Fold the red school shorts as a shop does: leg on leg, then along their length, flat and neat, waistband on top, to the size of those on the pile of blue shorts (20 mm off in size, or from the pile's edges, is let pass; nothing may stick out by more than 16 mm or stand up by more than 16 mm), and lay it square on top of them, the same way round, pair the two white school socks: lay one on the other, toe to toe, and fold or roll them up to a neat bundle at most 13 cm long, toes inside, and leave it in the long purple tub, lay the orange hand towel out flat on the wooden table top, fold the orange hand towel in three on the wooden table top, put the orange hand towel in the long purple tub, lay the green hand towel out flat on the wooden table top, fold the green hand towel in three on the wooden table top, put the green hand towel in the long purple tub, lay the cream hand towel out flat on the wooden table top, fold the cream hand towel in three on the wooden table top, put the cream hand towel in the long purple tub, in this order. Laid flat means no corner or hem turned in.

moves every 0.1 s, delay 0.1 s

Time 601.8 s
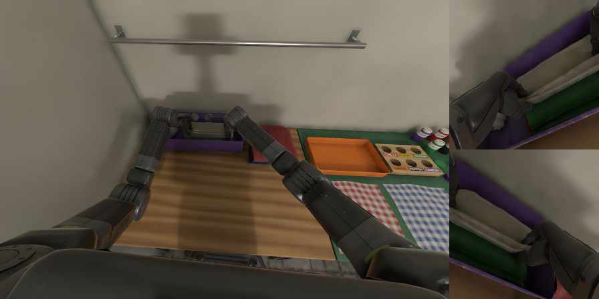C553 R503643384490599502505498600002t514533625i521550626m502549626r487547621l472587610e556599296 L456643387510599501494502400003t515469625i522451625m508450626r488453622l473412610e430615289 E505552

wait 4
R501498498499500501500 L501498498499500500500
R501498497 L500498497
R501499496498500500500 L500498496498500500500
R501499495 L500498495498500500500
R501498496498500500500 L500498496498500500500
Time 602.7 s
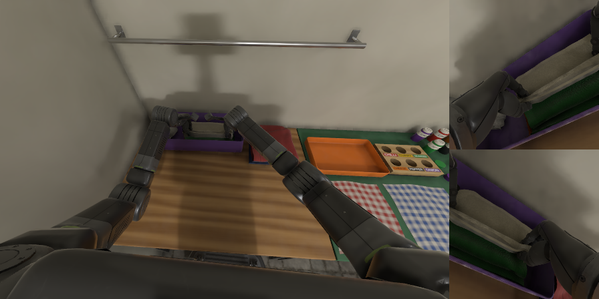C553 R503643384489599501505500600002t514533625i521550626m502549626r487547621l472587610e557599296 L456643386510599500495500400003t515469625i522451625m508450626r488453622l473412610e430615289 E505552

R501498496498500500500 L500498496
L501498497499500500500
hold
Rt506541481 L501499499
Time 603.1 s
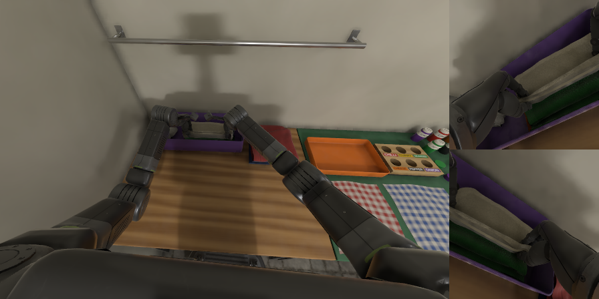C553 R503642382490599499505502600002t514533626i521550626m502549626r487547621l472587610e557599296 L456642385510599498495498400003t515469625i522451625m508450626r488453622l473412610e430615289 E505552

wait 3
Rt505537483i498482492m503491495r500502501l500499500 Lt504464484i497517492m497510495r500498500l500501500
Rt503521492i499496498m502500498r499510502l499496501 Lt502479492i499503497m496500497r499494501l499504501
Rt501501498i500511500m500514500r499516501l502485500 Lt500498498i499488501m496486501r499485501l500515500
Rt501494499i500517500m501513500r500518500l503483499 Lt500505499i499487500m497484499r499483501l501514500
